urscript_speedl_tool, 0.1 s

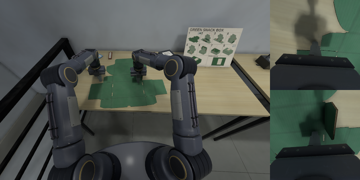R 24 601 560, 0 100 0, 100 0 9, 0. L -272 603 575, 0 100 0, 100 0 9, 0. Base. Head -5 52. Camera 616, 0 79 62, 100 0 0

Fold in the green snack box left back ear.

speedl(in_tool([0.000, 0.000, 0.000, 0.00, 0.00, 0.00]), a=5) # right
rq_move(255) # right
speedl(in_tool([-0.001, 0.040, 0.001, 0.00, 0.00, 0.00]), a=5) # left
rq_move(255) # left
set_base([0.000, 0.000, 0.00])
set_head([0.00, 0.00])
